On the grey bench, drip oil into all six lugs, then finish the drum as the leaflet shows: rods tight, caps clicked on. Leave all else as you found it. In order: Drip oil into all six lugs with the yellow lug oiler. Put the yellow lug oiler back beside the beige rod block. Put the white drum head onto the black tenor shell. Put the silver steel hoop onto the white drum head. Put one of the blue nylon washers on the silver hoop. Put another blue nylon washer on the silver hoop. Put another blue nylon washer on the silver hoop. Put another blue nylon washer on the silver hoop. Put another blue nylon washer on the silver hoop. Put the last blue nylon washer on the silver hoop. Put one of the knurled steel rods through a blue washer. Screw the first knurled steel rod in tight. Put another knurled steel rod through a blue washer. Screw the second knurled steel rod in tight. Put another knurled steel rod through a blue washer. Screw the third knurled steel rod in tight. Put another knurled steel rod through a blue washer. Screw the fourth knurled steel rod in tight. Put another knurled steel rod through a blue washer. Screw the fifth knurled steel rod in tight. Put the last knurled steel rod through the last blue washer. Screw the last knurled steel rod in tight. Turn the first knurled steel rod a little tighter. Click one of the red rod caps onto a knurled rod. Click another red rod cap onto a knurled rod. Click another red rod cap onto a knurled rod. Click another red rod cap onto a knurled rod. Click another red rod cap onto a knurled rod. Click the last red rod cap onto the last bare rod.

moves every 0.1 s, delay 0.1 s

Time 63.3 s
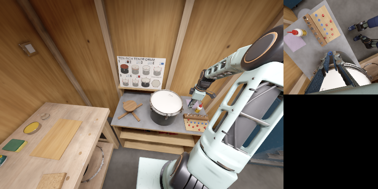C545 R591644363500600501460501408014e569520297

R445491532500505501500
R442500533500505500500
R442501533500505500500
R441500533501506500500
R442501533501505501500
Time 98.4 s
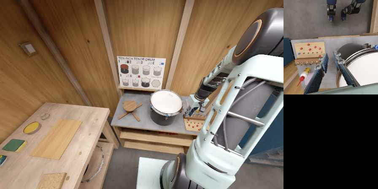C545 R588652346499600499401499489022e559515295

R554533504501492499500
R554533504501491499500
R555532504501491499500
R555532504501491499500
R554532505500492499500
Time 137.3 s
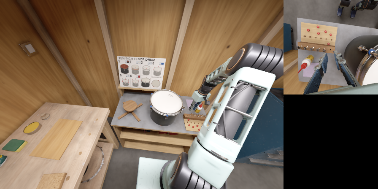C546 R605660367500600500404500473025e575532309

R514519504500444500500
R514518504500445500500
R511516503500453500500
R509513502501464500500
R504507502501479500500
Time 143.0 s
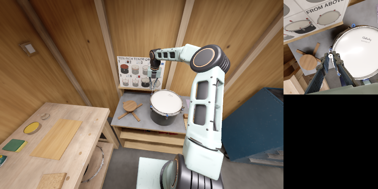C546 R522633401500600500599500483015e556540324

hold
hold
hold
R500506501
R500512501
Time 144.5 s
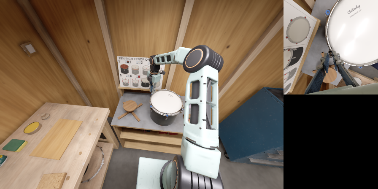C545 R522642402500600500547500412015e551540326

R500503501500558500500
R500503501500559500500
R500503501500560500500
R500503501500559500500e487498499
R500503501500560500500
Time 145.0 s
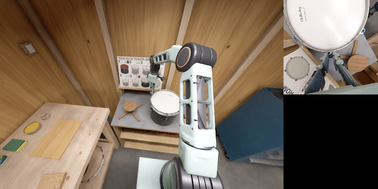C545 R522642402499600500453500412015e543537325

R500503501500559500500
R500503501500559500500
R500503501500559500500
R500503501500560500500
R500503501500560500500
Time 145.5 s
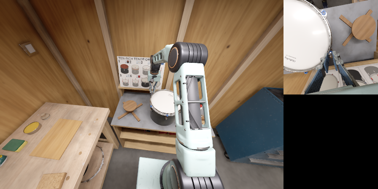C545 R522642402499600501400499502015e535535324

R500503501500559500500
R500503501500560500500
R500503501500559500500
R500503501500560500500
R500503501500559499500
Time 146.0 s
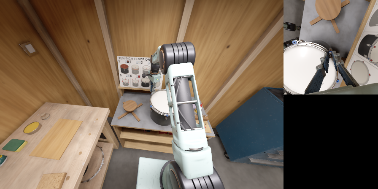C545 R522642402499600500467499594015e526535323

R500503500500559499500
R500503500500559500500
R500503501500559500500
R500503501500559500500
R500503501500555499500
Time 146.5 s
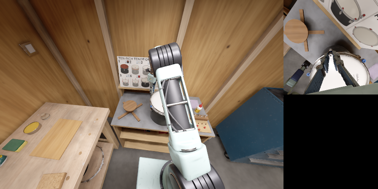C545 R522642401499600500569500572015e517536322

R500503501500535499500
R500503501500514500500
R500503501500503500500
hold
R500503501500500500510
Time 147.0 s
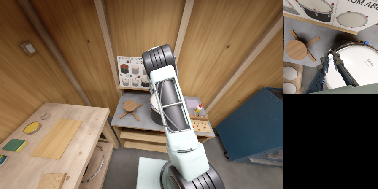C545 R522643401500600500593500537015e513538322

R500503501500500500508
hold
hold
R500499500500496500500
R500499500500476500500
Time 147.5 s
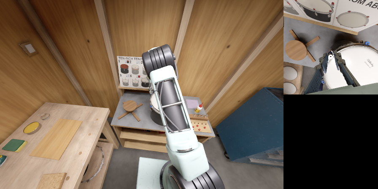C545 R522643401500600500592500538023e513538322

R500499500500454500500
R499499500500444500500
R500500500500442500500
R500500500500441500500
R500500500500441500500
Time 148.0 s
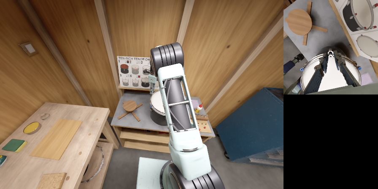C546 R522643401500600500528500596023e519536322

R499500500500441501500
R500500500499441500500e520498502
R501499500500442500500
R500499500500442500500
R499500500500442500500
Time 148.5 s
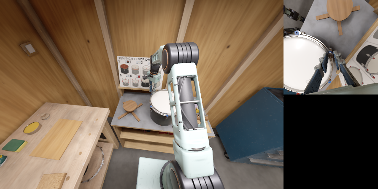C546 R522643401500600500434500576023e528535323

R499500500499441500500
R500500500499442500500
R501500500500442501500
R500500500500442501500
R500500500500442500500
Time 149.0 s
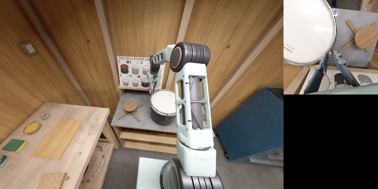C546 R522643401500600500403500476023e537535323

R500500500500442500500
R500500500500441500500
R500499500500441500500
R499500500500441500500
R500500500500441500500
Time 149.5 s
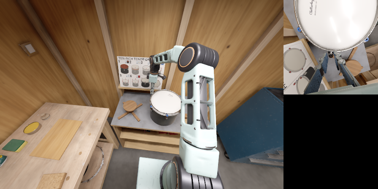C546 R522642402500600500488500401023e545537324

R500500500500441500500
R500499500500441500500
R500500500500441500500
R500500500500442500500
R500500500500446500485
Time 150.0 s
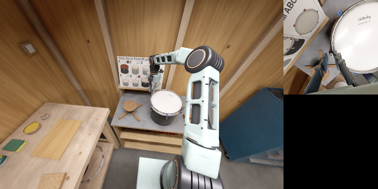C546 R522642402500600500577500436023e552541326

R500500500500465500500
hold
hold
hold
R499500500
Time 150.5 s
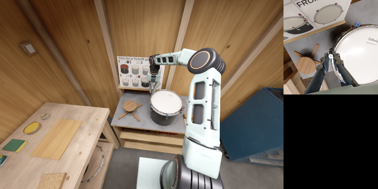C546 R522642402500600500599500483015e556543326

R499500500500504500500
R499500500500524500500
R499500500500546500500e492496499
R499500500500557500500
R499500500500558500500
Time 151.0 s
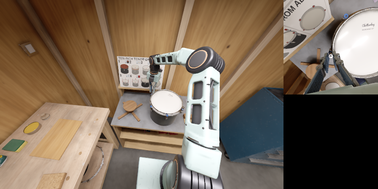C545 R522642402500600500581500441015e554541326

R499500500500560500500
R499500500500559500500
R499500500500559500500
R498500500500559500500
R499500501500559500500
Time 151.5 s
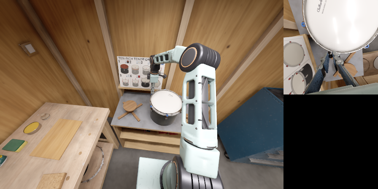C545 R522642401500600500484500401015e546538325

R499500501500559500500
R499500501500558499500
R499500501500559499500
R499500501500559500500
R499500501501559500500
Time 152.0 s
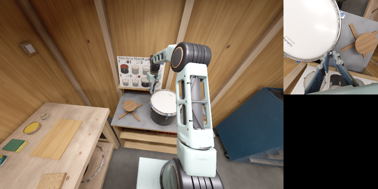C545 R522642401500600500405500470015e538536324

R499500501501559500500
R499501501500558500500
R499501501500559500500
R500501501500559499500
R500501501500559499500
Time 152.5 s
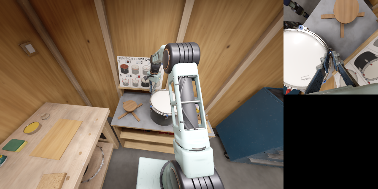C545 R522642401499600500423499563015e529535323

R500501501500559499500
R500500501501559500500
R500500501501558500500
R500500501500558499500
R500500500500558499500
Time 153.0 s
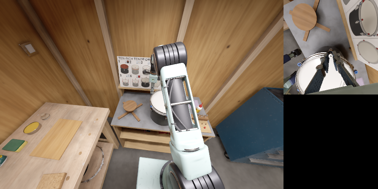C545 R522642401499600500533500595015e521536322

R500501500500559499500
R500501500500554500500e489503500
R500500500500535500500
hold
hold
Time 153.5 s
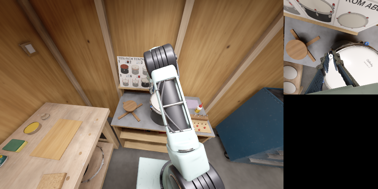C546 R522643401499600500593501537015e514537322

hold
R500500500500500500510
R500500500500500500508
hold
hold
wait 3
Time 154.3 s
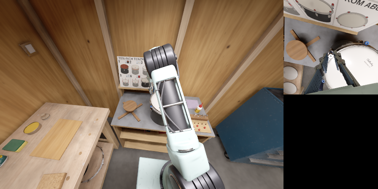C546 R522643401499600500593501537023e514538322

hold
R500500500500487500500
R500501500500464500500
R500500500500447500500
R500500500500441500500
R500500500500441500500
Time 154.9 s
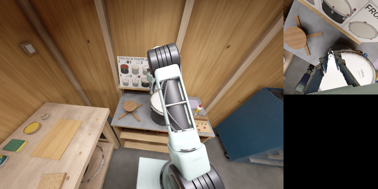C546 R522643401499600500566500575023e517537322

R500500500500442500500
R500500500500442500500
R500500500500440500500
R500500500500441500500
R500500500500442501500
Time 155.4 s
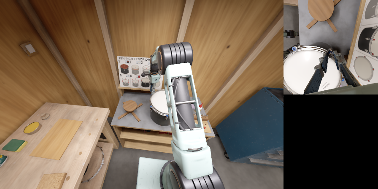C546 R522643401500600500474500596023e525535322

R500500500499442501500
R500500501500441500500
R500500501500441500500
R500500499500442500500
R500500500500442500500
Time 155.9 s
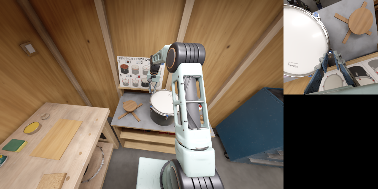C546 R522643402500600500402500520023e534535323

R500500500500442500500
R500500500500441500500
R500500499499441500500
R500500500499441500500
R500500501500442500500
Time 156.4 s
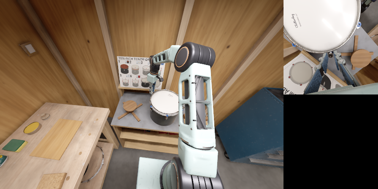C546 R522643401500600500438500421023e542537324

R500500500500441500500
R500500499500441500500
R500500500500441501500e519508502
R500501500500442501500
R500500500500442500500
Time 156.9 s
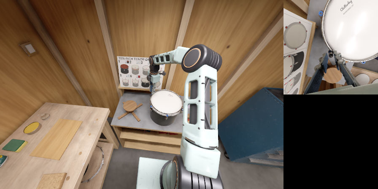C545 R522642401500600500552500415023e550540325

R500500500500441500500
R500500500500455500485
R501500500500477500500
hold
R499500500
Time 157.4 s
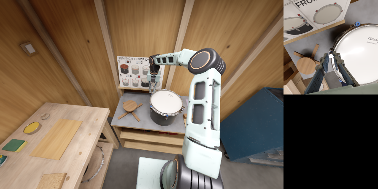C546 R522642401500600500598500481018e556543326

hold
hold
R499500500500513500500
R499500500500536500500
R499500500500553500500
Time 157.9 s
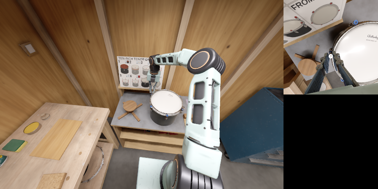C546 R522642402500600500597500476014e556543326

R499500500500559500500
R499500500500559500500
R499500500500559500500
R498500500500559500500
R498500500500559500500
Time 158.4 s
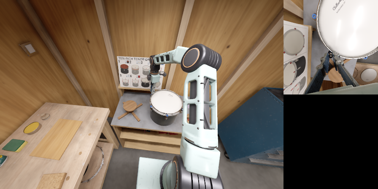C546 R522642401500600500516500401014e548539325

R498500500500558499500
R498500501500558499500e487497499
R499501501500559500500
R499501501501559501500
R499501501501559500500
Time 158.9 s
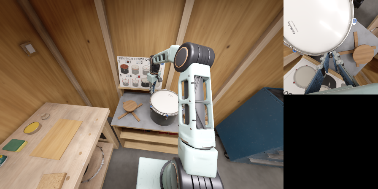C545 R522643401500600500427500432014e541536324

R499501501500559500500
R499501501500559500500
R499501501500558500500
R499500501500558500500
R499500501500559499500
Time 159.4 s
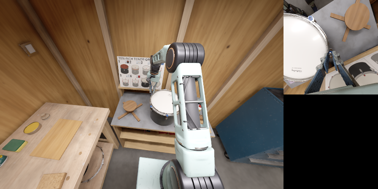C545 R522643401499600500406499535014e532535323

R499501501500559499500
R500501501500559500500
R500501501501559500500
R500501501500559499500
R500501501500559499500
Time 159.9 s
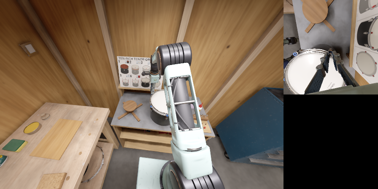C545 R522643401499600500500500600014e524535323

R500501500500559499500
R500501500501559500500
R500501500500558499500
R500500500500546499500
R500500500500522499500
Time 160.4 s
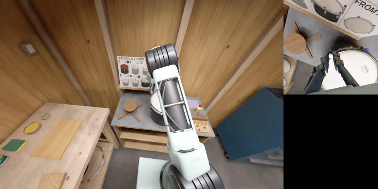C546 R522643401499600500588501547014e515537322

hold
R500500500500500500500
hold
R500500500500500500510
R500500500500500500508
hold
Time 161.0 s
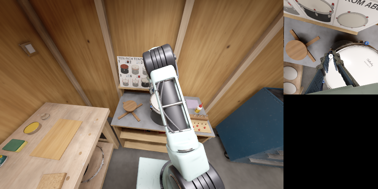C546 R522643401500600500593500538015e513538322

hold
R500500500500487500500
R500500500500464500500
R500500500500447500500
R500500500500441500500
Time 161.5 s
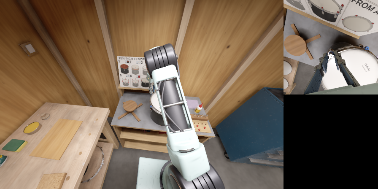C546 R522643401500600500581500558023e515537322

R500500500500441500500
R500500500500442500500
R500500500500441500500
R500500500499441501500
R500500500499441500500
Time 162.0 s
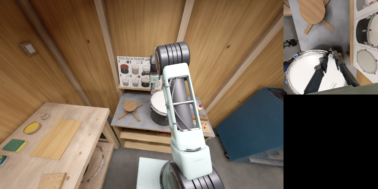C546 R522643401500600501495499600023e523535322

R500500501500441500500
R500500500500442500500
R500500500500441500500
R500500500500441501500
R500500500499442501500
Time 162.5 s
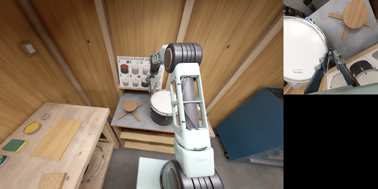C546 R522643401500600500405500530023e532535323

R500500500499442500500
R500501500500441500500
R500501499500442500500e519504501
R500500499500441500500
R500499500500442500500
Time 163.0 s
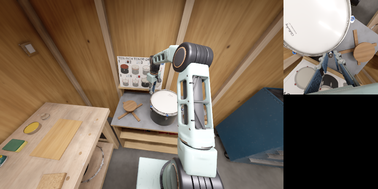C545 R522643401500600500430500429023e541536324

R500500501500441500500
R500501500500441500500
R500500500500441500500
R500500500500441500500
R500500500499442500500
